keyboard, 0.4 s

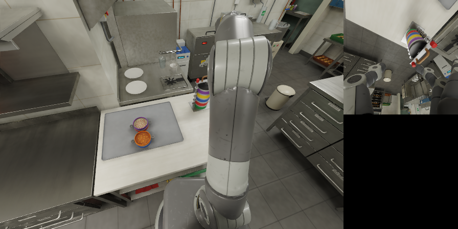R 290 437 686, 22 94 27, -68 -5 74, 79, tips 0 -52 176, 30 125 156, 0 50 178, -30 124 157. Base. Camera 1689, 0 77 64, 100 0 0

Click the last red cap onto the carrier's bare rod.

esc
